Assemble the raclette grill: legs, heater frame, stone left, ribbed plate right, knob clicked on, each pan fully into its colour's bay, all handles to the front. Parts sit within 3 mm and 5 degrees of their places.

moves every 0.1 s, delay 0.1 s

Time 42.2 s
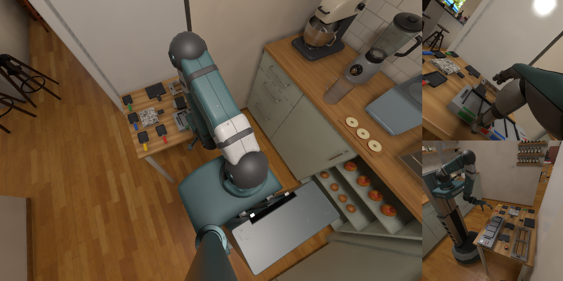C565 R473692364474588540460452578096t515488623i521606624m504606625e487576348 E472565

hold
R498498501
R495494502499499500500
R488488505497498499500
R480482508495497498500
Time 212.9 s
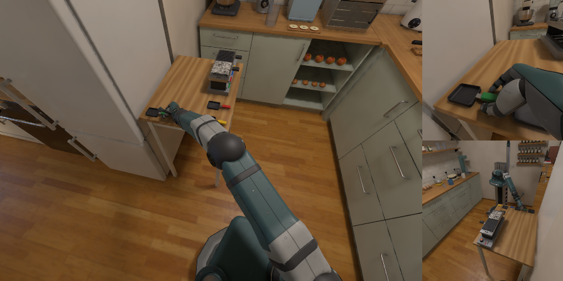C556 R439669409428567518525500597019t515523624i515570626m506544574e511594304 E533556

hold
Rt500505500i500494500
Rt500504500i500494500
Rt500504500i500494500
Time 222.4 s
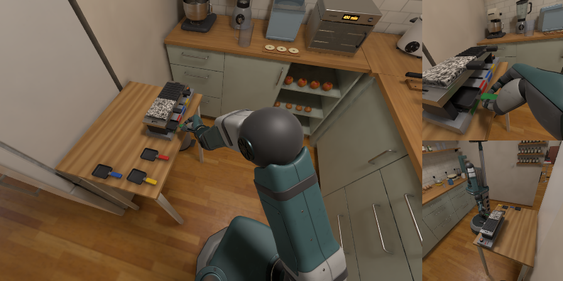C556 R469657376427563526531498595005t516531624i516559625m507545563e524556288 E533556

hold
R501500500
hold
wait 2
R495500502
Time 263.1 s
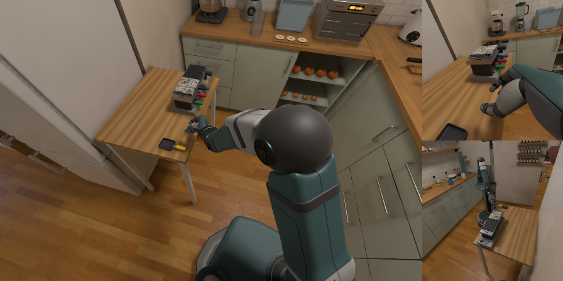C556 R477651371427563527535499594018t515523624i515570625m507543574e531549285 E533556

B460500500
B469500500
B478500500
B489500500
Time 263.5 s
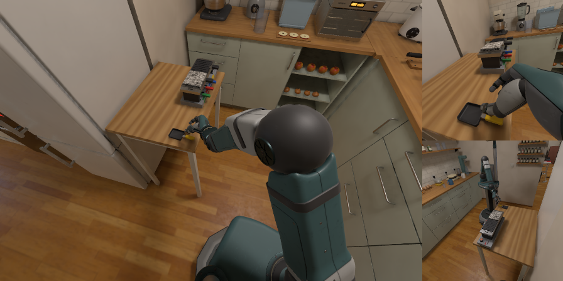C556 R477651371427563527535499594018t515523624i515570625m507543574e530549284 E533556

hold
hold
R501506501 B500500500
R500512500
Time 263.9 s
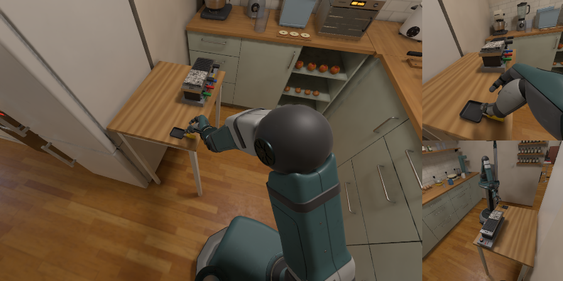C556 R476651371427563527535500594018t515523624i515570625m507543574e529549282 E533556

R500521501500500500500
R500528502
R501525501
R501516500
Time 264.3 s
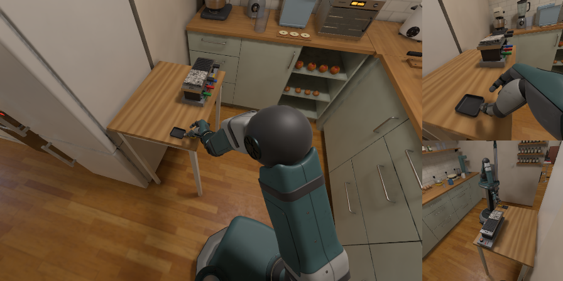C556 R476661371427563527535500594018t515523624i515570625m507543574e527554287 E533556

R501507500
R500502500
hold
hold
R501505499
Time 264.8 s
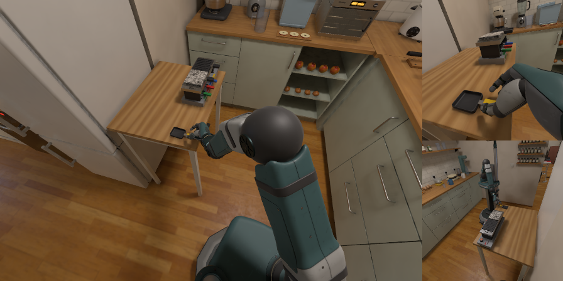C556 R476664372427563527535500594018t515523624i515570625m507543574e526557290 E533556

R500510499
R500513499
R500511499
R500507500
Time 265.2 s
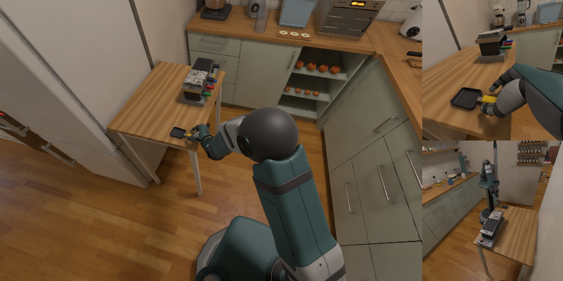C556 R476667371427563527535500594018t515523624i515570625m507543574e525559292 E533556

hold
hold
R501499499t500505500i499495500
hold
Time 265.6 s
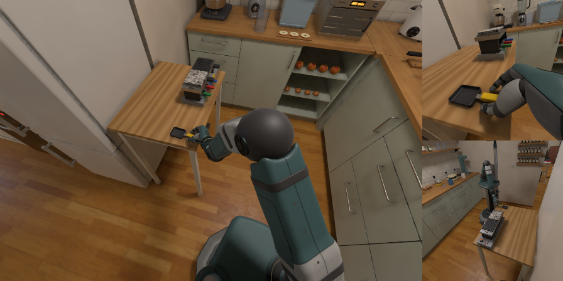C556 R476669371427563527535500594018t515523624i515570625m507543574e524561293 E533556

Ri500495500
Rt500504500i501494500
R500500500t500504500i501495500
Rt500504500i500495500
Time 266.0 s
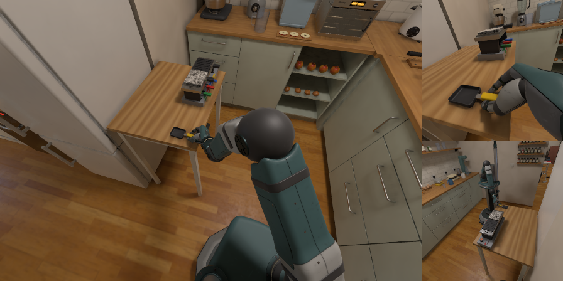C556 R477669371427563527535500594009t515529624i515563626m507543574e524560292 E533556

Rt500504500i500495500
Rt500503499i500495498
Rt501510497i502489496m500500498
Rt502518494i503483493m500500497
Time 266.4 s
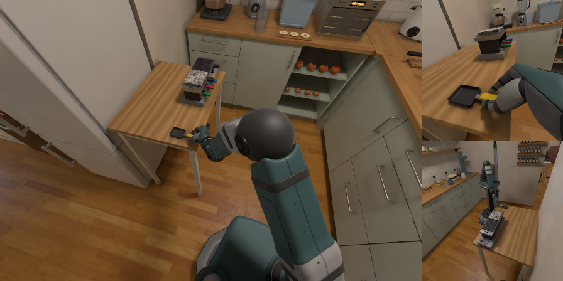C556 R477669371427563527535500594006t515531624i516560625m507543574e524560292 E533556

Rt502519493i503483493m500500497
Rt502519493i503482493m500500497
Rm500500497
Rm500500497
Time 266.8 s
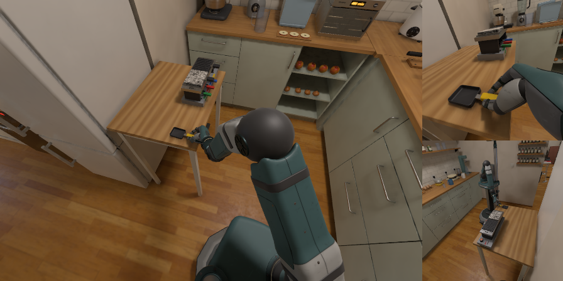C556 R477669371427563527535500594004t515532624i516559625m507544570e524560292 E533556

Rm500500497
R500499500
R500494500m500500497
R500488501
R504485503500501500500m500500497
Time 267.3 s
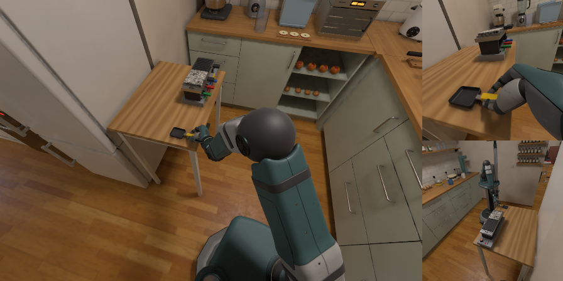C556 R476667371427563527535500594004t515532624i516559625m507544566e525560292 E533556

R510485506500502500500
R521488512501504501500
R533490517501507501500m500501499
R545489522501510501500
